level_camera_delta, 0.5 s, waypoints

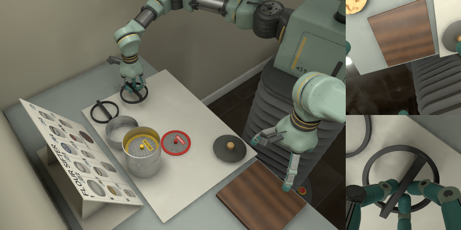R -153 855 848, 0 100 0, 78 0 62, 12, tips 0 -16 146, 11 8 145, -10 8 144. L 289 655 400, 0 100 0, -79 0 62, 142, tips 0 82 147, 71 -41 147, -71 -41 147. Base. Camera 1795, 0 77 64, 100 -1 0

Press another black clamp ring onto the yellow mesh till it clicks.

R521408390500500500488t500508496i495495496m506495496 L500500500 B500500500
